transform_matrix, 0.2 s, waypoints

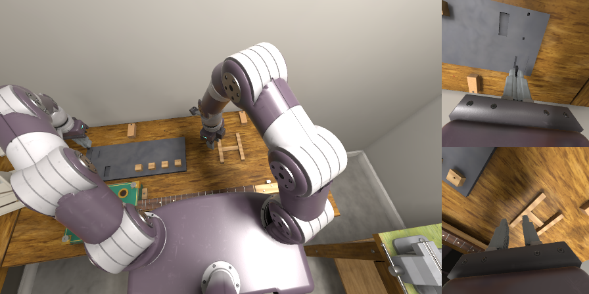R 395 -31 108, 0 0 -100, 80 -60 0, 31. L 459 477 109, -1 0 -100, 1 100 0, 4. Base. Camera 6 -7 786, 47 -7 -88, -14 -99 0
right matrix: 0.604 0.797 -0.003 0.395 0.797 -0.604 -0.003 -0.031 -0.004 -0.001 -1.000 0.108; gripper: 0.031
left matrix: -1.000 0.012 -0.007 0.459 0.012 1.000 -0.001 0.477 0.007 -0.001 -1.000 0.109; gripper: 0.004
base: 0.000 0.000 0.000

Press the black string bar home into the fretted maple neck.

right matrix: 0.604 0.797 -0.003 0.395 0.797 -0.604 -0.003 -0.030 -0.004 0.000 -1.000 0.108
left matrix: -1.000 0.012 -0.011 0.460 0.012 1.000 -0.004 0.477 0.011 -0.004 -1.000 0.117; gripper: 0.000
